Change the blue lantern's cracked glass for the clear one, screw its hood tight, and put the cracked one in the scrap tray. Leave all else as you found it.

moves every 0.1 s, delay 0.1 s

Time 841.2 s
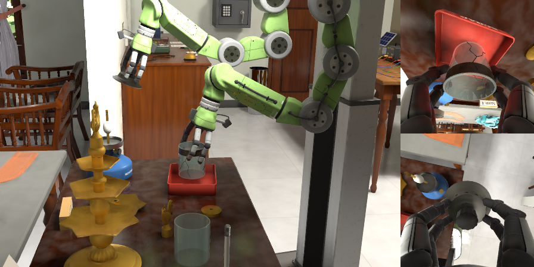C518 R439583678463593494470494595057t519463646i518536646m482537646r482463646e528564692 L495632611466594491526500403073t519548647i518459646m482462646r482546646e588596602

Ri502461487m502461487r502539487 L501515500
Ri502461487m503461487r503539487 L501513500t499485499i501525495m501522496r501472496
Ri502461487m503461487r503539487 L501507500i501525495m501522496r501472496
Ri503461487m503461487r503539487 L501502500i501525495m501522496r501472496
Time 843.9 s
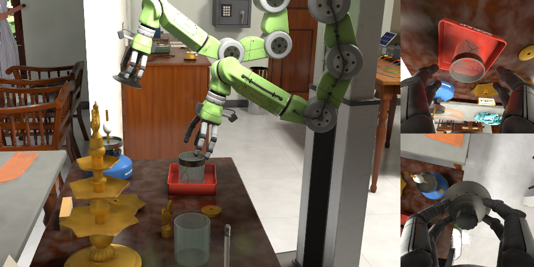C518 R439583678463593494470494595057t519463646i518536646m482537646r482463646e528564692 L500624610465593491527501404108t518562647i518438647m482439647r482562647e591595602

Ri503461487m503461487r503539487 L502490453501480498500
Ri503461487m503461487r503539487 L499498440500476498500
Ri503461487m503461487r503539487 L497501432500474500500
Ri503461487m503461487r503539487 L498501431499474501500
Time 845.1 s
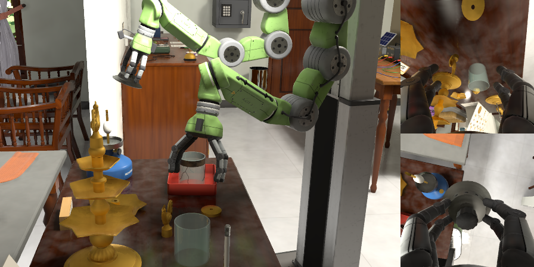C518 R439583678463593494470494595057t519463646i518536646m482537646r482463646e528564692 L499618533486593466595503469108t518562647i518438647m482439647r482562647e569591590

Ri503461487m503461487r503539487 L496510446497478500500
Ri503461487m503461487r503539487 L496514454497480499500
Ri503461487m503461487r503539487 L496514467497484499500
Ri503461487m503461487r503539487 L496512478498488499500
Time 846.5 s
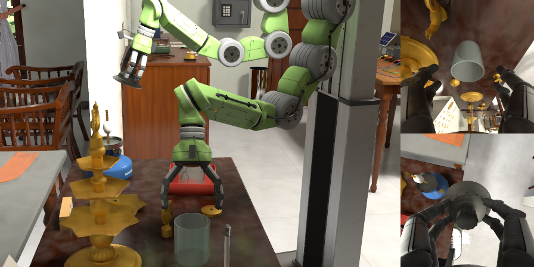C518 R439583678463593494470494595057t519463646i518536646m482537646r482463646e528564692 L496626510501591459600500503108t518562647i518438647m482439647r482562647e558587579

Ri503461487m503461487r503539487
Ri503461487m503461487r503539487 L501499501
Ri503461487m503461487r503539487
Ri503461487m503461487r503539487
Ri503461487m503461487r503539487 L501504498t500495500i500504500m500504500r500495500
Ri503461487m503461487r503539487 L501513495
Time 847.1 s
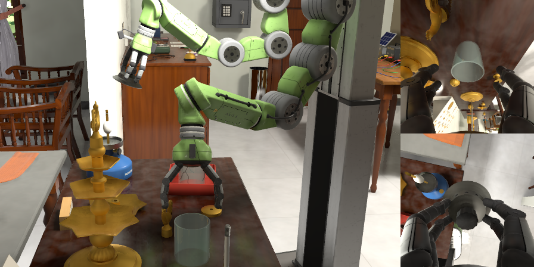C518 R439583678463593494470494595057t519463646i518536646m482537646r482463646e528564692 L496626511501591459600500503107t518561647i518439647m482439647r482561647e558587579

Ri503461487m503461487r503539487 L501521491i500504500
Ri503461487m503461487r503539487 L501524490i500503500m500503500r500496500
Ri503461487m503461487r503539487 L501524490t500492501i500512501m500512501r500488501
Ri503461487m503461487r503539487 L501522492t500501500i500501500m500500499r500499500
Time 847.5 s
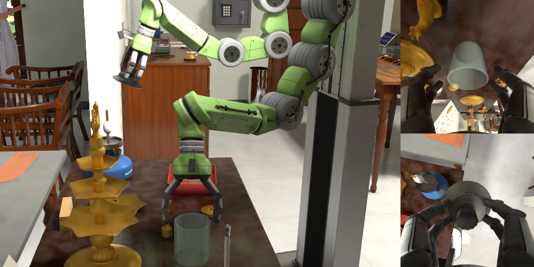C518 R439583678463593494470494595057t519463646i518536646m482537646r482463646e528564692 L496635507501591460600500503098t518557647i518443647m482443647r482556647e558587578

Ri503461487m503461487r503539487 L501515494t500495500i500509500m500509500r500492500
Ri503461487m503461487r503539487 Lt500503499i500495499m500494499r500506499
Ri503461487m503461487r503539487 L501501500
Ri503461487m503461487r503539487
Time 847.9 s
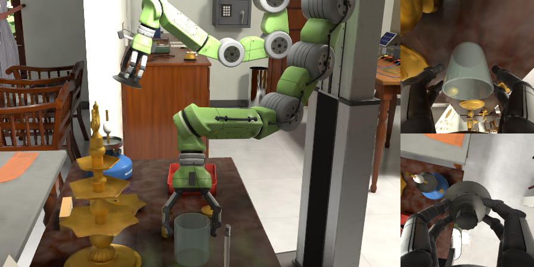C518 R439583678463593494470494595057t519463646i518536646m482537646r482463646e528564692 L496640505501591459600500503091t518554647i518448647m482447647r482552647e557587577

Ri503461487m503461487r503539487 Lt500494500i500507500m500508500r500492500
Ri503461487m503461487r503539487 Lt500487500i500512500m500512500r500488500
Ri503461487m503461487r503539487 Lt500486500i500512500m500512500r500488500
Ri503461487m503461487r503539487 Li500512500m500512500r500488500
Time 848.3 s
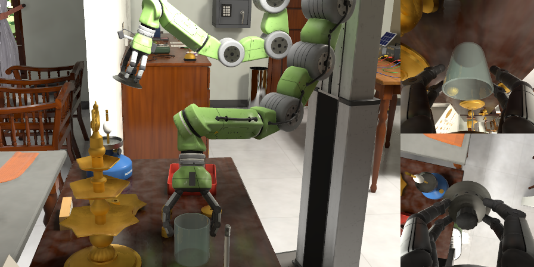C518 R439583678463593494470494595057t519463646i518536646m482537646r482463646e528564692 L496640505501591459600500503078t518547647i518453647m482453647r482547647e558588577

Ri503461487m503461487r503539487 Lt500508500i500507500m500512500r500501500
Ri503461487m503461487r503539487 Lt500504500m500506500r500494500
Ri503461487m503461487r503539487 Lt500495500i500515499m500514499r500483499
Ri503461487m503461487r503539487 Lt500484499i500524496m500523496r500471496
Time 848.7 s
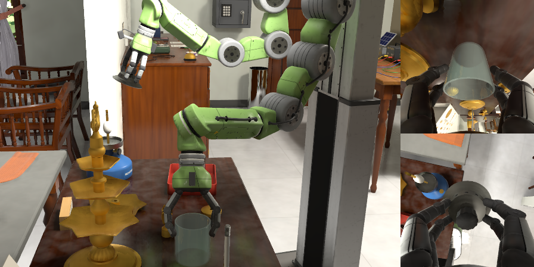C518 R439583678463593494470494595057t519463646i518536646m482537646r482463646e528564692 L496640505501591459600500503074t518548647i518458647m482459647r482547647e558588577

Ri503461487m503461487r504539487 L501493500t500485499i500525495m500525495r500469495
Ri503461487m504461487r504539487 L501483500i500525495
Ri503461487m504461487r504539487 L500472501
Ri504461487m504461487r504539487 L500464501
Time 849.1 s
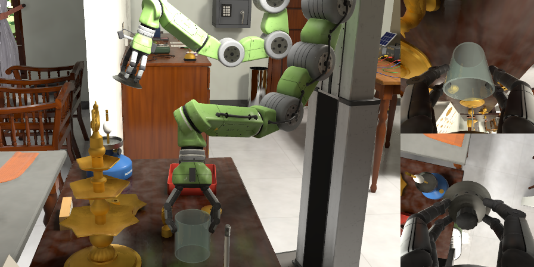C518 R439583678463593494470494595057t519463646i518536646m482537646r482463646e528564692 L496635505501591459600501502071t518546647i518459647m482460647r482546647e557587577

Ri504461487m504461487r504539487 L501464501
Ri504461487m504461487r504539487 L501470501
Ri504461487m504461487r504539487 L501481501
Ri504461487m504461487r504539487 L500490500
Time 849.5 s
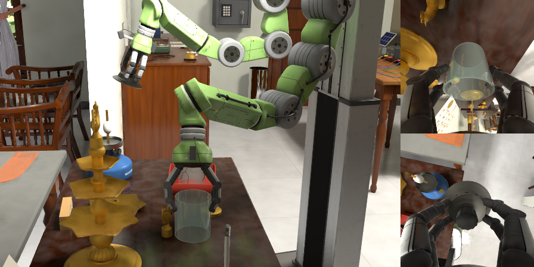C518 R439583678463593494470494595057t519463646i518536646m482537646r482463646e528564692 L496624505500591459600501502071t518546647i518459647m482460647r482546647e556585576

Ri504461487m504461487r504539487
Ri504461487m504461487r504539487
Ri504461487m504461487r504539487
Ri504461487m504461487r504539487 L500493503
Ri504461487m504461487r504539487 L499482505
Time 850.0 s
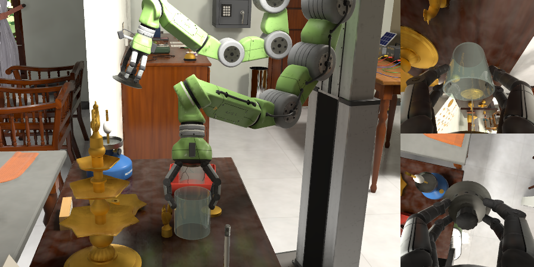C518 R439583678463593494470494595057t519463646i518536646m482537646r482463646e528564692 L496623505501591459600500503071t518546647i518459647m482460647r482546647e555585576

Ri504461487m504461487r504539487 L495470512
Ri504461487m504461487r504539487 L490462520
Ri504461487m504461487r504539487 L485464529501504499500
Ri504461487m504461487r504539487 L481472534503511498500
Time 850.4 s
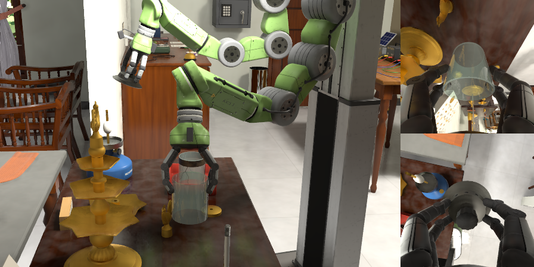C518 R439583678463593494470494595057t519463646i518536646m482537646r482463646e528564692 L493611510500591459600501502071t518546647i518459647m482460647r482546647e552582577

Ri504461487m504461487r504539487 L478480541504517498500
Ri504461487m504461487r504539487 L475482547504519498500
Ri504461487m504461487r504539487 L472481552503519498500
Ri504461487m504461487r504539487 L471481554503519499500
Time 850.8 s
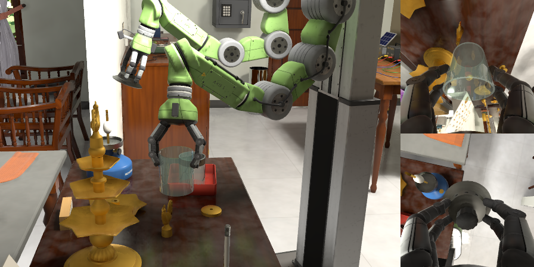C518 R439583678463593494470494595057t519463646i518536646m482537646r482463646e528564692 L483603528494593464598498479071t518546647i518459647m482460647r482546647e548579582

Ri504461487m504461487r504539487 L470482555503519499500
Ri504461487m504461487r504539487 L471482554503518499500
Ri504461487m504461487r504539487 L471481554503519500500
Ri504461487m504461487r504539487 L471481554503519500500
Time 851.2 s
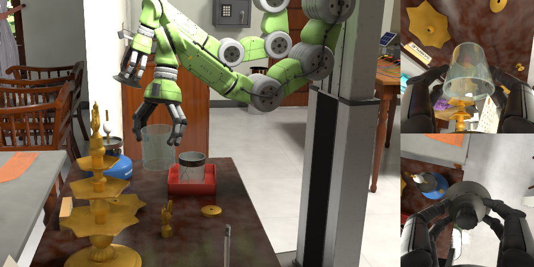C518 R439583678463593494470494595057t519463646i518536646m482537646r482463646e528564692 L472596547488594469590498457071t518546647i518459647m482460647r482546647e544575587

Ri504461487m504461487r504539487 L471481553502519500500
Ri504461487m504461487r504539487 L471481553502519501500
Ri504461487m504461487r504539487 L472482553501519501500
Ri504461487m504461487r504539487 L472481553501519501500
